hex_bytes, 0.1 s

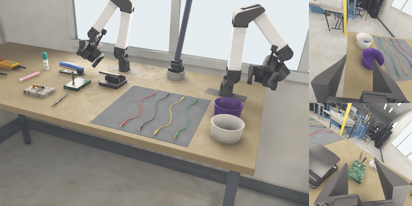R -310 453 1404, -14 13 -98, -77 -64 2, 75. L 441 443 1086, -50 40 -77, -84 -2 54, 75. Camera 1433, 1 46 89, 100 -3 0

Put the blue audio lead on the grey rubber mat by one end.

80080080080080080000081D7F281E7A67E5871000
